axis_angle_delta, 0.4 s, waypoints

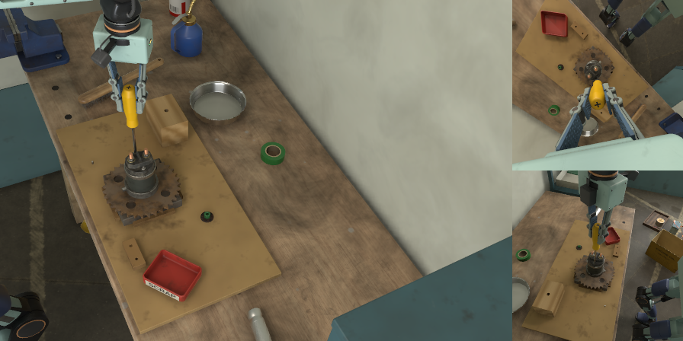R 467 87 283, -1 -1 -100, -85 52 0, 26. Camera 225 -786 1125, 35 55 -76, 89 -46 8

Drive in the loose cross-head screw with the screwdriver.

position: 0.0 0.0 0.6; rotation: 0.01 0.01 1.00 39.5; gripper: 0.0
